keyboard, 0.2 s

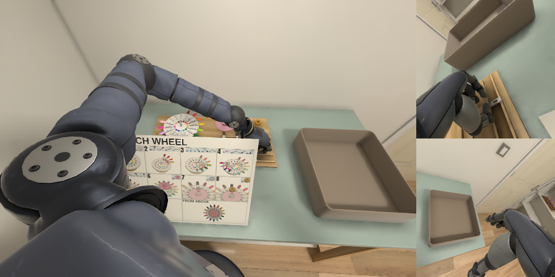R 422 227 114, 0 100 0, 68 0 74, 96, tips 15 -12 123, 21 106 124, 4 106 125, -13 107 122, -28 104 102. L 193 614 413, 2 100 0, -100 2 -1, 3, tips 17 -34 106, 18 -61 108, 6 -43 74, -10 -40 66, -22 -39 59. Base. Head 43 51. Camera 644, 0 78 62, 100 0 0

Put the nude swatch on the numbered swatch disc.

L> a1 f11 w1
